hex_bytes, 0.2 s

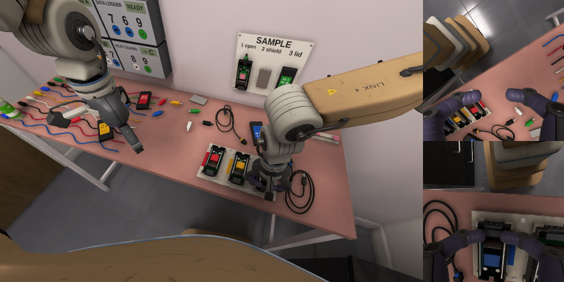R 163 499 185, 11 99 -5, -94 12 31, 19, tips 0 -19 130, 0 17 130. L -187 322 232, 0 100 0, -66 0 75, 32, tips 0 25 130, 0 -24 131. Base. Head 9 54. Camera 528, 0 81 59, 100 0 0

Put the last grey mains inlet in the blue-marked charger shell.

7FA807842800800800F71800800800800800800800800800800800800BFE800800800800800800800800800800800
